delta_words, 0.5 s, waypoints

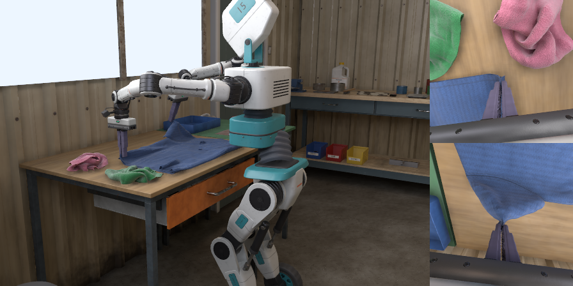R -242 379 2319, -32 93 20, -52 0 -85, 4. L -411 461 1844, 0 100 0, -85 0 53, 4. Base. Camera 1303, 0 22 98, 100 0 0

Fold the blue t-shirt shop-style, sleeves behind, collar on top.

R right 53 up 58 near 32 tipaway 0 open 2 L right 22 up 30 near 14 tipaway 0 open 1 B499500500
